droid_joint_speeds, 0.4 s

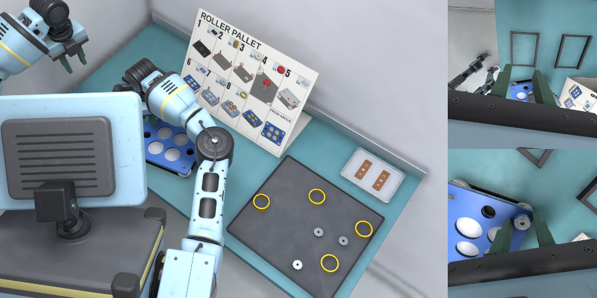R joints 122 4 -87 59 89 -93 -52, 609 -13 53, 0 0 -100, 96 29 0, 36. L joints 143 19 -92 53 104 -107 86, 628 185 251, 1 0 -100, 77 -64 0, 36. Torso joints 355. Base. Camera -142 -366 1231, 49 9 -87, 14 -99 -2

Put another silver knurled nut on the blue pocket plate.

[0.10, 0.21, 0.09, 0.29, 0.06, -0.14, 0.03, 0.67, 0.00, -0.01, 0.00, -0.01, 0.00, 0.00, 0.56, 0.67, 0.000, 0.000, 0.000, 0.000]
